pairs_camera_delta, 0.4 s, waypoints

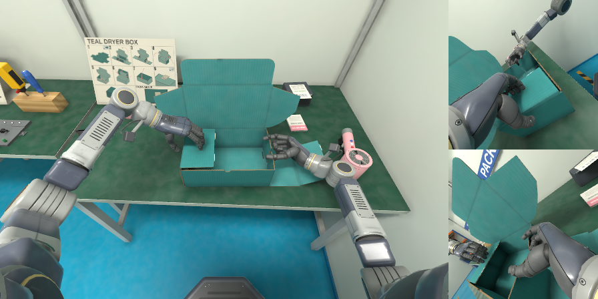R 154 -6 694, -99 6 9, 1 -77 64, 48, tips 21 3 125, 19 88 126, 6 44 73, -10 40 65, -21 39 59. L -121 -6 672, 24 62 75, -97 15 19, 66, tips 15 -6 124, 21 -88 126, 4 -87 125, -12 -88 122, -28 -90 109. Base. Head 0 50. Camera 636, 0 -64 -77

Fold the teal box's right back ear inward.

R: position x=-1 y=+5 z=+6 rotation rx=-1.1 ry=-0.1 rz=-0.2 grip=+1 thumb thumb_x=-5 thumb_y=+1 thumb_z=-1 index index_x=-4 index_y=+2 index_z=+0 middle middle_x=+0 middle_y=+0 middle_z=+0 ring ring_x=+0 ring_y=+0 ring_z=-1 little little_x=+0 little_y=+0 little_z=+0 | L: position x=+2 y=+2 z=+3 rotation rx=+0.0 ry=-0.8 rz=+0.6 grip=-1 thumb thumb_x=+0 thumb_y=-3 thumb_z=+0 index index_x=+0 index_y=+3 index_z=-1 middle middle_x=+0 middle_y=+1 middle_z=+0 ring ring_x=+0 ring_y=+2 ring_z=+0 little little_x=+0 little_y=+1 little_z=+0 | base forward=+0 left=+0 turn_left=+0.0 | head pan=-0.2 tilt=+0.0
